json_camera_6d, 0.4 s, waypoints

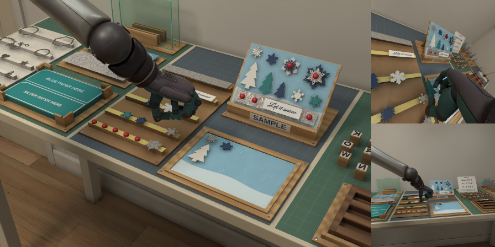R -19 -8 1036, 6 81 59, 98 -17 14, 13, tips 17 27 106, 17 66 109, 7 44 67, -10 41 60, -22 41 54. Base. Camera 644, -2 -81 -58
{"arm": {"position": [-0.019, -0.008, 1.036], "rotation": [-0.209, -0.564, 0.799, 0.976, -0.167, 0.138], "gripper": 0.013, "thumb": [0.017, 0.027, 0.106], "index": [0.017, 0.066, 0.109], "middle": [0.007, 0.044, 0.067], "ring": [-0.010, 0.041, 0.060], "little": [-0.022, 0.041, 0.054]}, "base": [0.000, 0.000, 0.000]}

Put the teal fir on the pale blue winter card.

{"arm": {"position": [0.050, 0.059, 0.977], "rotation": [-0.209, -0.563, 0.800, 0.976, -0.168, 0.136], "gripper": 0.010, "thumb": [0.017, 0.027, 0.105], "index": [0.017, 0.062, 0.107], "middle": [0.007, 0.044, 0.067], "ring": [-0.010, 0.042, 0.060], "little": [-0.021, 0.040, 0.055]}, "base": [0.000, 0.000, 0.000]}
